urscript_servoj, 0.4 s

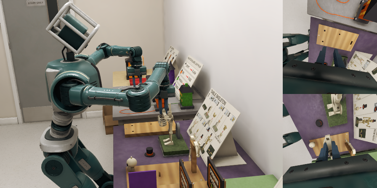R joints 89 33 -80 100 -89 100 -22, 452 -113 252, -1 0 -100, 100 0 -1, 13. L joints 115 69 -104 124 -77 93 -35, 360 279 272, 0 0 -100, 100 1 0, 25. Torso joints 381. Base. Camera 250 -1497 775, 7 95 -30, 99 -9 -5
servoj([1.5581, 0.5677, -1.3914, 1.7481, -1.5456, 1.7448, -0.3916]) # right
rq_move(225) # right
servoj([2.0131, 1.1998, -1.8153, 2.1620, -1.3424, 1.6246, -0.6165]) # left
rq_move(197) # left
set_torso([0.381])
set_base([0.000, 0.000, 0.0000])

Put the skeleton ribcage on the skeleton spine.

servoj([1.7501, 0.2888, -1.4409, 1.4299, -1.4162, 1.7739, -0.4050]) # right
rq_move(255) # right
servoj([2.0118, 1.2003, -1.8152, 2.1618, -1.3429, 1.6236, -0.6173]) # left
set_base([0.000, 0.000, 0.0001])
